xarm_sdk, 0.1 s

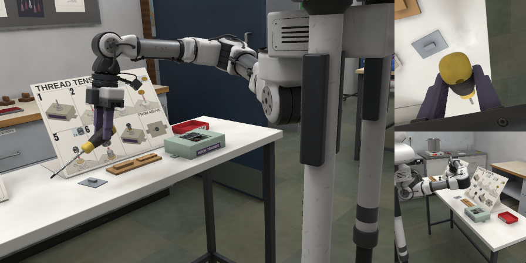R 683 169 1001, 2 21 -98, -99 11 0, 32. Camera -114 725 1259, 63 -73 -28, -77 -63 -7
arm.set_servo_cartesian([683.3, 169.0, 1001.5, 180.0, 12.0, -96.4])
arm.set_gripper_position(249)

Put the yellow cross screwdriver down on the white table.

arm.set_servo_cartesian([680.3, 219.8, 981.1, 180.5, 19.5, -96.8])
arm.set_gripper_position(10)
